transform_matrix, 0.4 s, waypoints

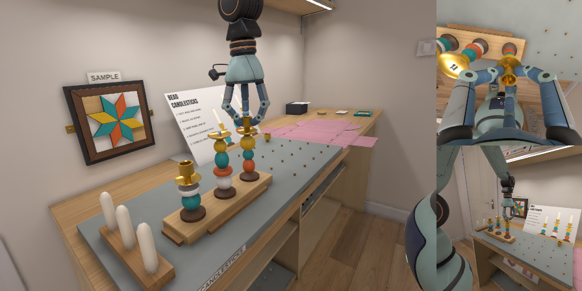R 406 -1 998, 0 0 -100, -38 -93 0, 22, tips 0 -19 144, 16 9 145, -17 10 145. Base. Camera 87 421 1109, 68 -67 -31, -72 -69 -9
matrix: 0.926 -0.378 -0.002 0.406 -0.378 -0.926 0.003 -0.001 -0.003 -0.002 -1.000 0.998; gripper: 0.022; thumb: 0.000 -0.019 0.144; index: 0.016 0.009 0.145; middle: -0.017 0.010 0.145
base: 0.000 0.000 0.000

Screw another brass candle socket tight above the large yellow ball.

matrix: 0.601 -0.799 -0.007 0.405 -0.799 -0.601 0.002 0.001 -0.006 0.004 -1.000 0.997; gripper: 0.008; thumb: 0.000 -0.006 0.138; index: -0.001 -0.001 0.135; middle: 0.001 -0.003 0.134
